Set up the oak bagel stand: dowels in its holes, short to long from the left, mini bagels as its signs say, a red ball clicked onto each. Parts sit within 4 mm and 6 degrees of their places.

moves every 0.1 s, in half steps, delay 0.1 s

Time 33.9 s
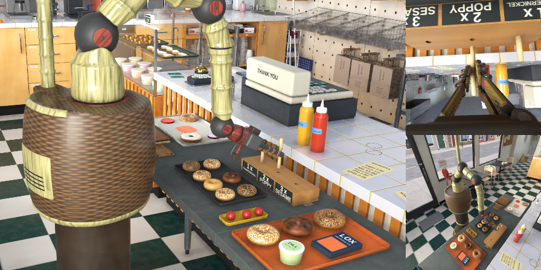C519 R578677714579547538457500590011e505541678

R498498500e522500518
R496498502
Re522502520
R496498502
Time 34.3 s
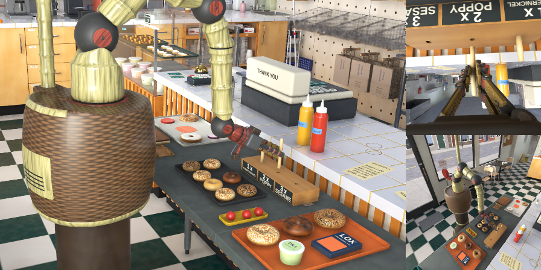C519 R578677714579547538457499590011e505541679

Re517502516
hold
hold
R498508498500500498500
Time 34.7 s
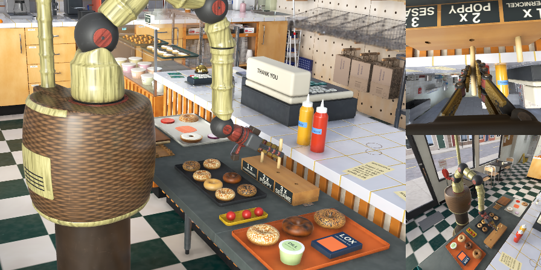C519 R578677714579547538457500590011e507541680

R498520500
R496526500
R498518500
R496516498498500502500
